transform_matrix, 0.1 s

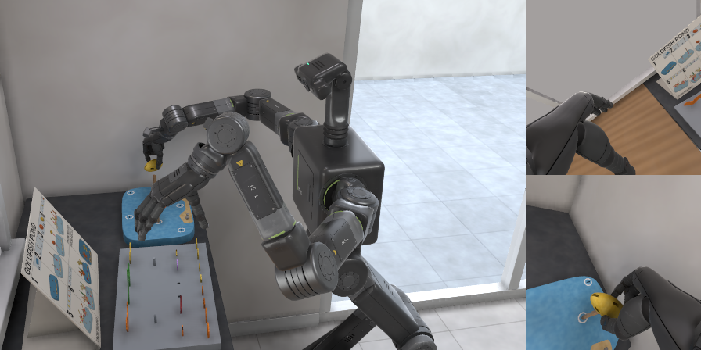R 470 -539 172, 1 0 -100, 59 -81 1, 19, tips 16 24 124, 15 70 125, 6 45 63, -10 43 56, -22 41 51. L 455 379 482, 0 0 -100, -100 0 0, 96, tips 15 12 123, 21 -106 124, 4 -106 125, -13 -107 122, -28 -104 102. Base. Camera 500 1346 1089, -20 -87 -46, -98 20 3
right matrix: 0.808 0.589 0.013 0.470 0.589 -0.808 -0.004 -0.539 0.008 0.010 -1.000 0.172; gripper: 0.019; thumb: 0.016 0.024 0.124; index: 0.015 0.070 0.125; middle: 0.006 0.045 0.063; ring: -0.010 0.043 0.056; little: -0.022 0.041 0.051
left matrix: 0.000 -1.000 -0.002 0.455 -1.000 0.000 -0.002 0.379 0.002 0.002 -1.000 0.482; gripper: 0.096; thumb: 0.015 0.012 0.123; index: 0.021 -0.106 0.124; middle: 0.004 -0.106 0.125; ring: -0.013 -0.107 0.122; little: -0.028 -0.104 0.102
base: 0.000 0.000 0.000

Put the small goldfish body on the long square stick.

right matrix: 0.806 0.592 0.014 0.470 0.592 -0.806 -0.003 -0.539 0.010 0.011 -1.000 0.164; gripper: 0.003; thumb: 0.017 0.036 0.122; index: 0.016 0.059 0.123; ring: -0.010 0.042 0.056; little: -0.021 0.041 0.052
left matrix: 0.000 -1.000 -0.003 0.455 -1.000 0.000 -0.002 0.379 0.002 0.003 -1.000 0.482
